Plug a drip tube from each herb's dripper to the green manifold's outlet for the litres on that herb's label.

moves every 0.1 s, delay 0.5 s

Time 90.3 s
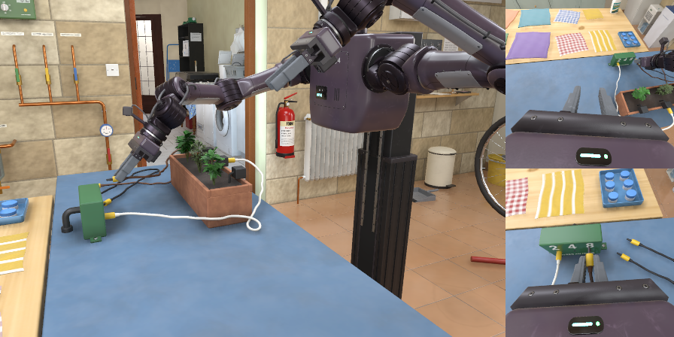C516 R411580494439574470457500590014e476534589 L507517436425565486481500598034e622508436

hold
hold
hold
hold
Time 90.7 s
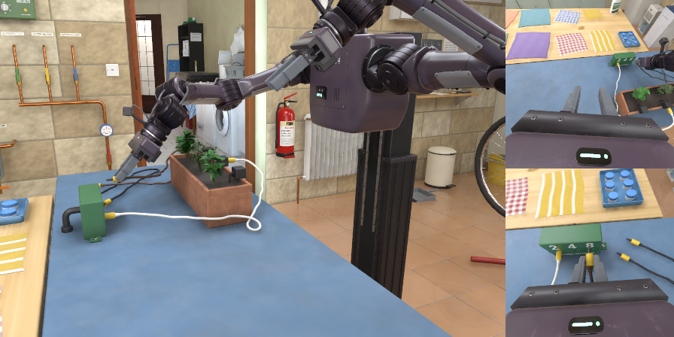C516 R411580494439574470457500590014e476534589 L507517436425565486481500598034e622508436

hold
R500510501
R499523500500501500500
R498529500
R498528500500501501500
R499522500
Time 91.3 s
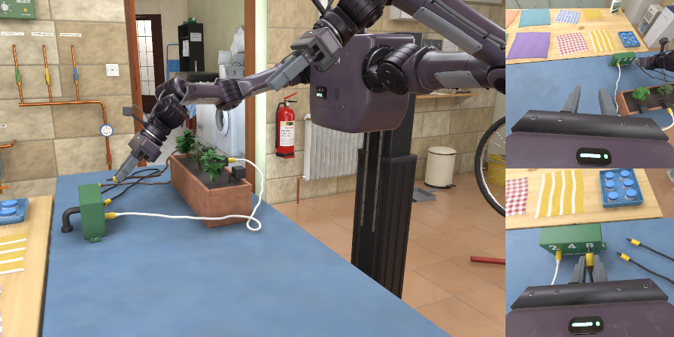C516 R411580494439574471457500590014e476534589 L507517436425565486481500598034e622508436

R498513500
R496505500
R495501499
R494499498
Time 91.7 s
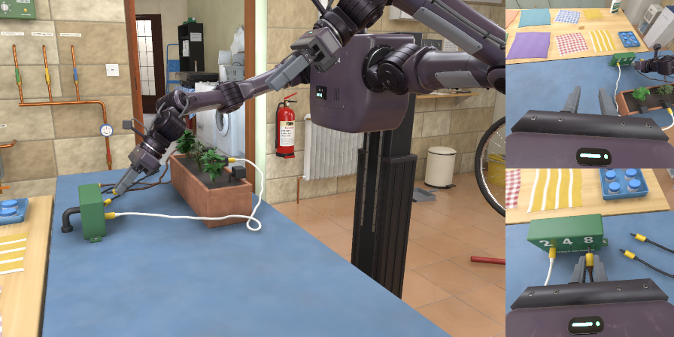C516 R410592493439574472458500591014e478537588 L507517436425565486481500598034e622508436

R493499498
R493499498
R494499498
R492499498
